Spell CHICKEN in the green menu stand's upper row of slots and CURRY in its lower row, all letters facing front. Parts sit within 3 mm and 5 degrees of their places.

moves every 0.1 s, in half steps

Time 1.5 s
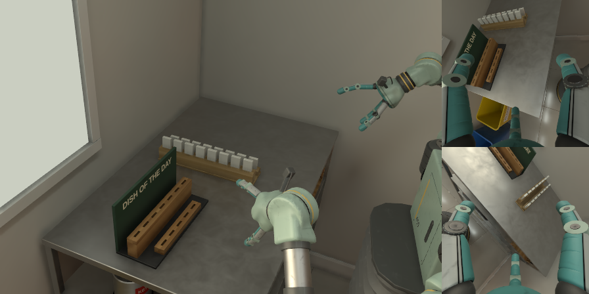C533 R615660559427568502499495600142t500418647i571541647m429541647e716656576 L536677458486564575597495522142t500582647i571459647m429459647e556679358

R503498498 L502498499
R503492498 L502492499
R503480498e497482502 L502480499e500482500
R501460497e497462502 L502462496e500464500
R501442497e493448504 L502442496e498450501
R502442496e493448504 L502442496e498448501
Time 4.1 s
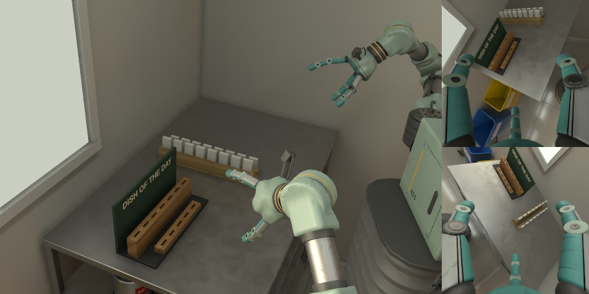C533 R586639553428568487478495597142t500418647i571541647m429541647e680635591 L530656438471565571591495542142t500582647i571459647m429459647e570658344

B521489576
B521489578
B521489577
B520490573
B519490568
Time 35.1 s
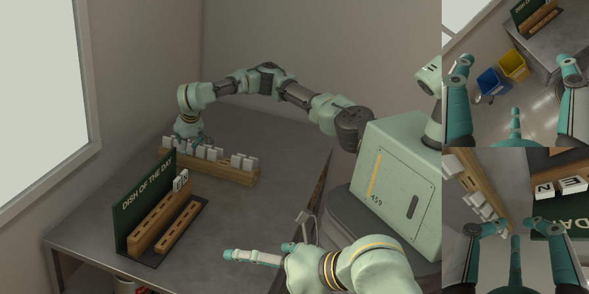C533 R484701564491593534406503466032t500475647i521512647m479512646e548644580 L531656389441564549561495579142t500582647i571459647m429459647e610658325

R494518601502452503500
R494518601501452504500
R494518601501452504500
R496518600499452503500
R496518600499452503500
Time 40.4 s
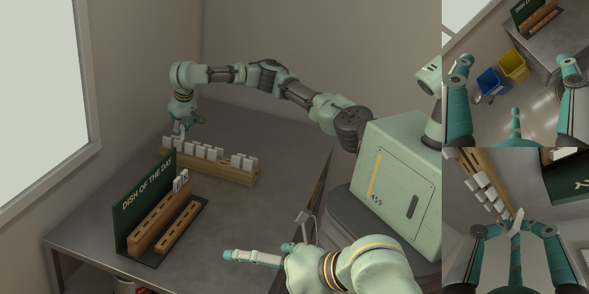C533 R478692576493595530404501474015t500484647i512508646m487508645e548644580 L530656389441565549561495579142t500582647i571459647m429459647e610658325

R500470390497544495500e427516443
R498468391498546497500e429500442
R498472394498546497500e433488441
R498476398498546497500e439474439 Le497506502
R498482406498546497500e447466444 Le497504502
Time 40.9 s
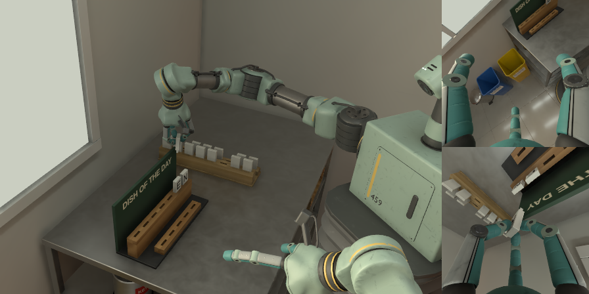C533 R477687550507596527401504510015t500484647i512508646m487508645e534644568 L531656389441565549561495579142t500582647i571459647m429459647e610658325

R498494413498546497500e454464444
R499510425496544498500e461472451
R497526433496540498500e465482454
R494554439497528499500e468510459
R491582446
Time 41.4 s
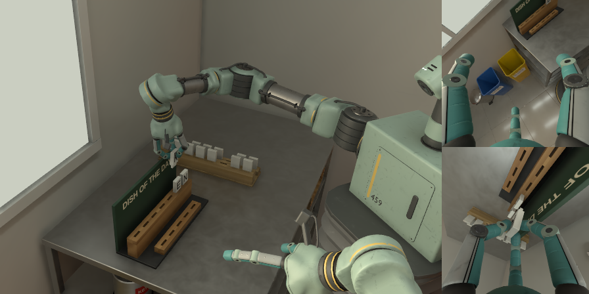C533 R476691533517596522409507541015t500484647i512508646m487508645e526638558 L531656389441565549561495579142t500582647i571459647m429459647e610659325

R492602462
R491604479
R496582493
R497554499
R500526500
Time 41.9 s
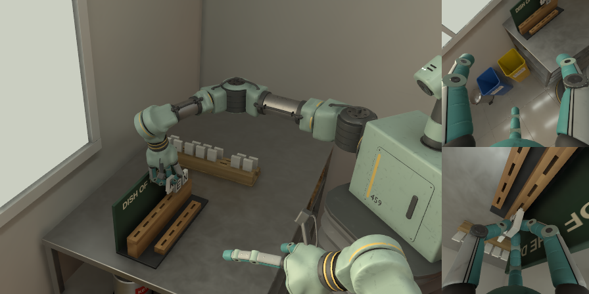C533 R474710528517596521410507542015t500484647i512508646m487508645e523648554 L530656389441565549561495579142t500582647i571459647m429459647e610659325

R503510501
hold
R504498499
hold
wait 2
R503498498502502499500
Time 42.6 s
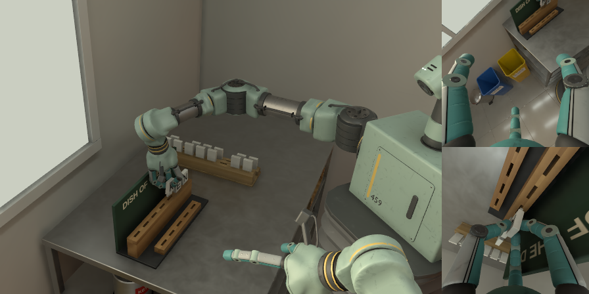C533 R474713528517596521410507542015t500484647i512508646m487508645e523649554 L530656389441565549561495579142t500582647i571459647m429459647e610659325

R503502498505504497500
R503506498505506497500
R504510499t500507497i499495499m500496500
R504510502498504501500
R505508504495502503500
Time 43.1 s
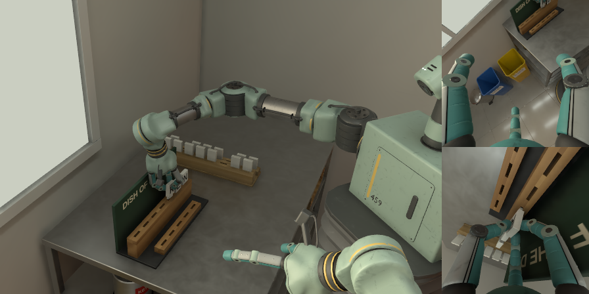C533 R474715528519596522411507545015t500484647i512508646m486508646e522650553 L530656389441565549561495579142t500582647i571459647m429459647e610659325

R507504507
R506504506500500500500
R503504498508500495500
R499506491516500492500
R498506487521498491500
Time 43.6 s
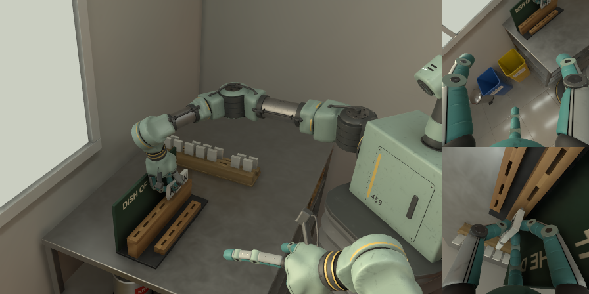C533 R474717528521594526411508546015t500484647i512507646m486508646e521650551 L531656389441565549561495579142t500582647i571459647m429459647e610659325

R500506488517500494500
R502506492514500496500
R502504496
R502504496
R502502499500500500500
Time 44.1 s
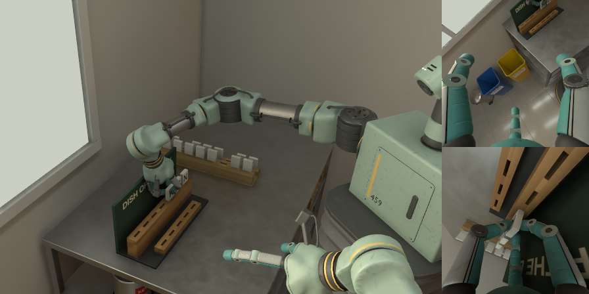C533 R473718527524591533411506546015t500484647i512507646m486508646e518651545 L531656389441564549561495579142t500582647i571459647m429459647e610659325

R503500498
R503496498
hold
hold
hold
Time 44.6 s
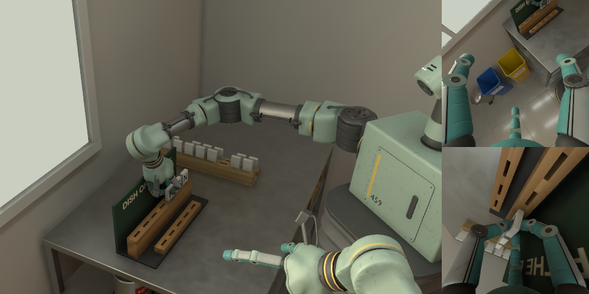C533 R473718527524591533411507546015t500484647i512507646m486508646e518651545 L530656389441565549561495579142t500582647i571459647m429459647e610659325

Ri499496499m501496498
hold
Rt500505498i500497499m501497499
Rt500502499i500499500m500499500
R504496499t500499500i501500500m499500501
R504494499t500498500i502501500m498501500
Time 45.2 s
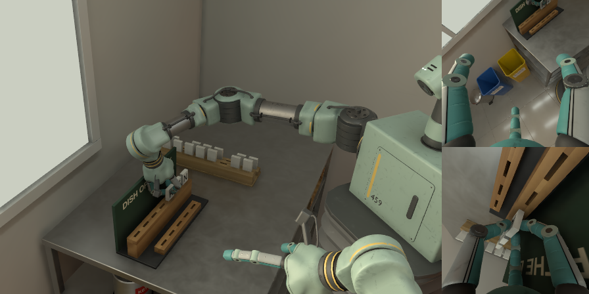C533 R473718527524591533411507546016t500483647i512508646m486509646e518651545 L531656389441564549561495579142t500582647i571459647m429459647e610659325

R504490499t500497500i504501500m497502500
R504476499t500496500i505502500m496502500
R504458499500498500500t500496499i505502500m496502500
R507438500500488500500
R510426501500476500500t500497500i504502501m497502501
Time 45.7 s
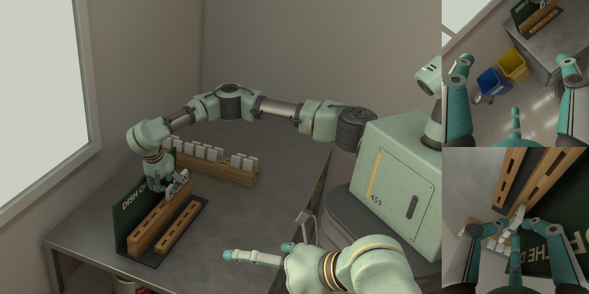C533 R474712527523591533411507544027t500478647i518510646m482511646e518648546 L530656389441565549561495579142t500582647i571459647m429459647e610659325

R512420507499466503500t500498500
R511420514499460503500
R509428528498456501500m499500500
R506438534498454501500
R502450544498454501500
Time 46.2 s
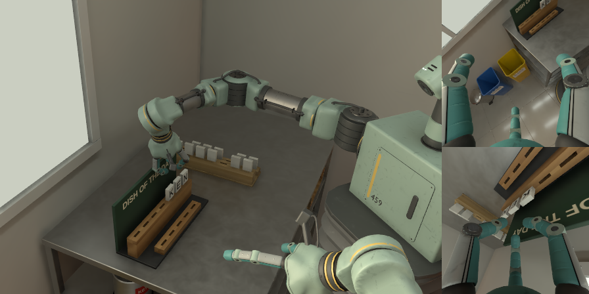C533 R475697531511592538401506515031t500476647i520512647m479512647e523641554 L531656389441564549561495579142t500582647i571459647m429459647e610659325

R501462552501454502500
R497472562501454502500
R495482570501456502500
R494492578498456501500
R492500586498456501500
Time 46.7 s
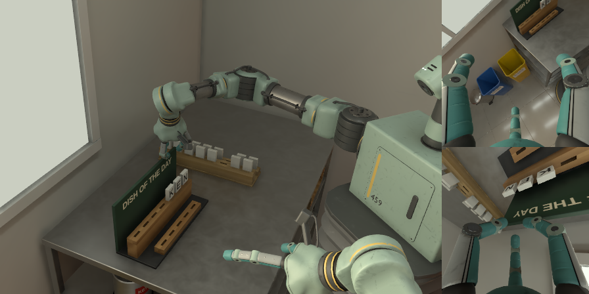C533 R473691545497592539402505480032t500476647i520512647m479512647e531643565 L531656389441564549561495579142t500582647i571459647m429459647e610659325

R490508595498454501500
R488512599499454503500
R486514600499454503500
R486512600499452503500
R486512600499452503500
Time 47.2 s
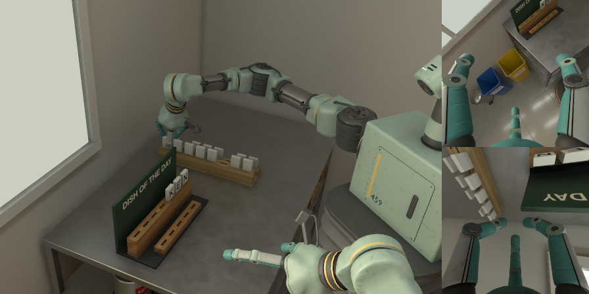C533 R470695567483593534415503448032t500476647i520512647m479512647e544644577 L531656389441564549561495579142t500582647i571459647m429459647e610659325

R489512600499452503500
R488514599499454503500
R487516594499454503500
R487518587499452503500
R490520580499452503500
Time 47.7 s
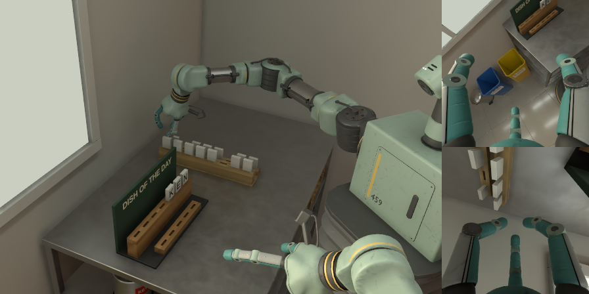C533 R466699588471593524438501422032t500476647i520512647m479512647e553642583 L531656389441564549561495579142t500582647i571459647m429459647e610659325

R492522572499454503500
R493528566499456503500
R493546562499468503500
R494562561
R495562544
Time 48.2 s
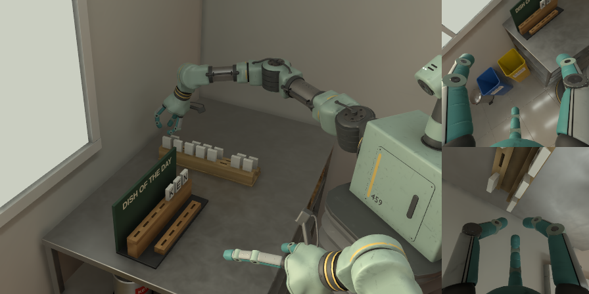C533 R464708603464592514462500408032t500476647i520512647m479512647e554643583 L531656389441564549561495579142t500582647i571459647m429459647e610659325

R499548524
R502528506
R503510501
hold
hold
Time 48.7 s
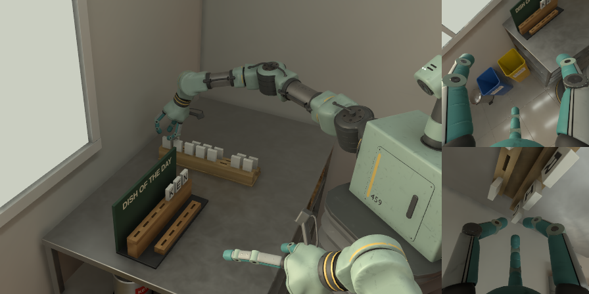C533 R463715607464592514462500407032t500476647i520512647m479512647e552645582 L530656389441565549561495579142t500582647i571459647m429459647e610659325

hold
hold
R504508495
R505522492t500504500i496498500m504498500
R505532492t500505500i495497500m505497500
R504534495t500505500i495497500
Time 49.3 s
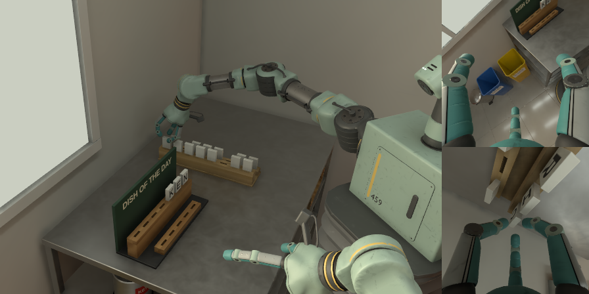C533 R463719606464592515462500407026t500479647i518510647m482510647e551645582 L531656389441565549561495579142t500582647i571459647m429459647e610659325

R503528498t500505500i495497500m505497500
R504520499t500505500i495497500m505497500
R504510499t500505500i495497500m505497500
R504504499t500499500i499499500m505497500
Rt500499499m506496499
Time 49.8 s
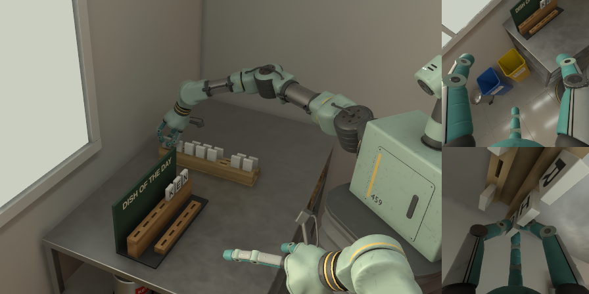C533 R464723606464592515462500407015t500483647i512508647m487508648e550647581 L531656389441564549561495579142t500582647i571459647m429459647e610659325

Rm506496499
Rt500504499i497497498m503498498
Rt500508497i492495496m505496496
hold
Ri495496497m504495497
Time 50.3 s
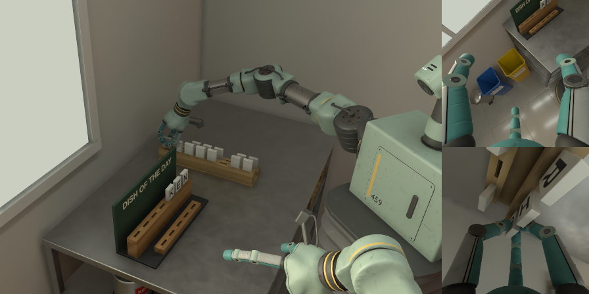C533 R464724606464592515462500407010t500483647i509507646m491507646e550647581 L530656389441565549561495579142t500582647i571459647m429459647e610659325

R503494498t500506498i497496498
R503488498
R503478498i498495498
R501466494501502502500
R497454473500508500500m503494498
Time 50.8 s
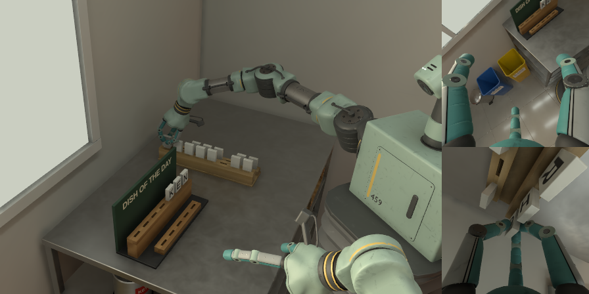C533 R464721606464592515462500407010t500482647i509506646m492507646e551646581 L530656389441565549561495579142t500582647i571459647m429459647e610659325

R493448449499514498500
R490450437499526498500
R488458438499536498500
R487462437498542497500t500507497i499496499m502494498
R487460432496544498500
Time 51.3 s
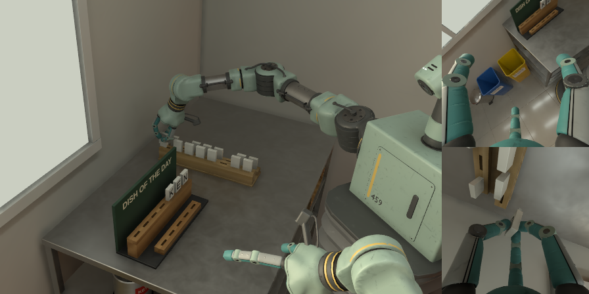C533 R461713595468593520447500415010t500482647i509506646m492506646e549645580 L531656389441564549561495579142t500582647i571459647m429459647e610659325

R487458425496544498500
R485456419498546497500i495497497m505496496
R487456413498546497500
R487454411498544497500e441500450
R492454410498544497500e445496448
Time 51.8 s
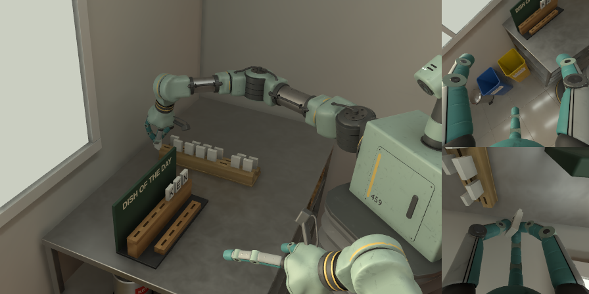C533 R458704578479594527422500438009t500482647i508506645m493506646e539647573 L531656389441565549561495579142t500582647i571459647m429459647e610659325

R496454410498544497500e446490447
R504456411498546497500i497496498m503495498
R507454412498546497500
R513454413498544497500
R517454413498544497500
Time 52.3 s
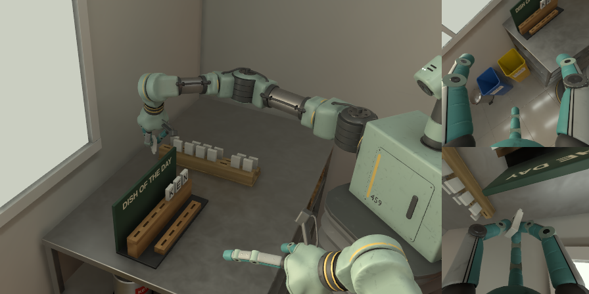C533 R457694557492595530404501471009t500482647i508506645m492506646e529644562 L530656389441565549561495579142t500582647i571459647m429459647e610659325

R523454414496544498500
R528454415496546498500
R532454417498546497500
R535458418498546497500
R535464422498544497500
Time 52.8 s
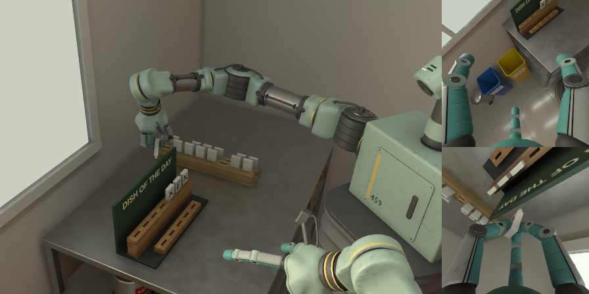C533 R462686540503596529400503501009t500482647i508506645m492506646e522637554 L531656389441565549561495579142t500582647i571459647m429459647e610659325

R536472427498544497500
R531484434498546497500
R528498441496544498500
R525522443496538498500
R523548447496528498500
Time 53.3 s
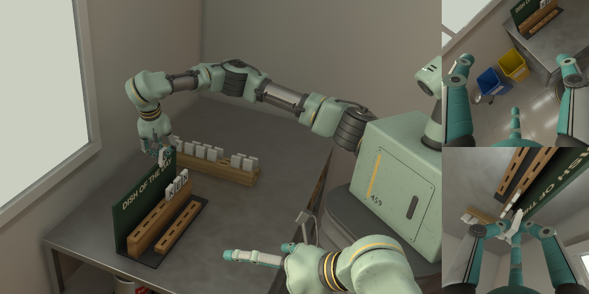C533 R469683523515596524407506537009t500482647i508506645m492506646e520631548 L531656389441564549561495579142t500582647i571459647m429459647e610659325

R515580457499516498500
R508602471
R501612487
R498606497
R497582502
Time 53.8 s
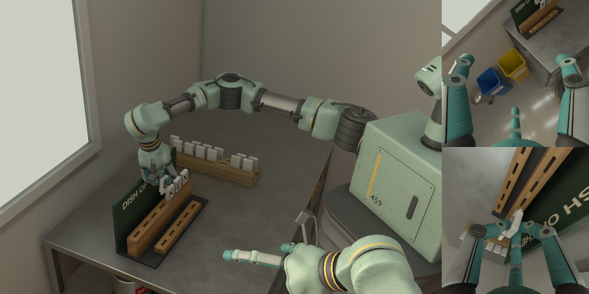C533 R470705517518596522410507543009t500482647i508506645m492506646e517641545 L530656389441565549561495579142t500582647i571459647m429459647e610659325

R498554501498500501500
R501526502
R503510501
hold
hold
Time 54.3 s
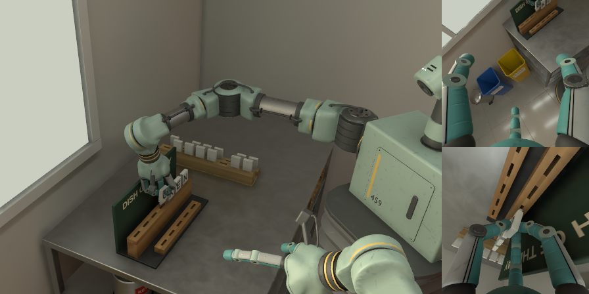C533 R469712517518596522410507543009t500482647i508506645m492506646e517645544 L531656389441564549561495579142t500582647i571459647m429459647e610659325

R503496498
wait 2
R502498499499500498500
R500502500498502497500
R498508501496502498500
R499510503494502499500
R502510503494500502500
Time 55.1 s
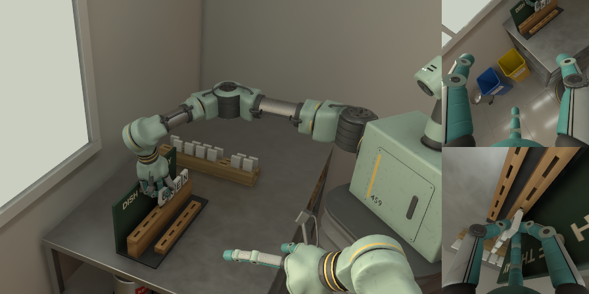C533 R468714517519596519411509544009t500482647i508506645m492506646e517646543 L531656389441564549561495579142t500582647i571459647m429459647e610659325

R503508505494500502500
R506506506
R506502506
R506502501506500498500
R501504494515500493500
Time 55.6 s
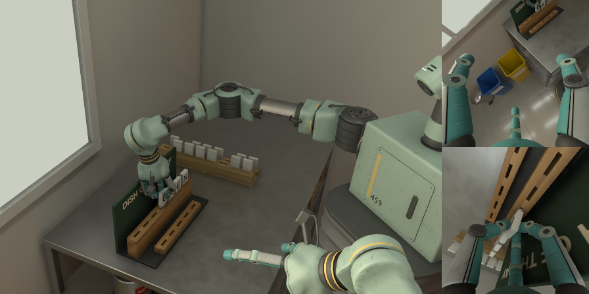C533 R469716519519597518411510544009t500482647i508506645m492506646e517648545 L531656389441564549561495579142t500582647i571459647m429459647e610659325

R500506488521500491500
R497506488519500492500
R498506489514500496500
R501506494
R505504497506500501500
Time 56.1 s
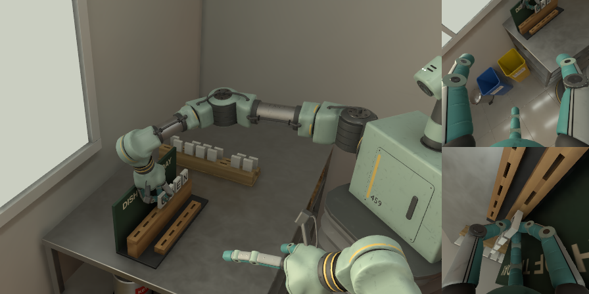C533 R468718517524593529411509545009t500482647i508506645m492506646e513648536 L530656389441564549561495579142t500582647i571459647m429459647e610659325

hold
R503500498501500502500
hold
hold
hold
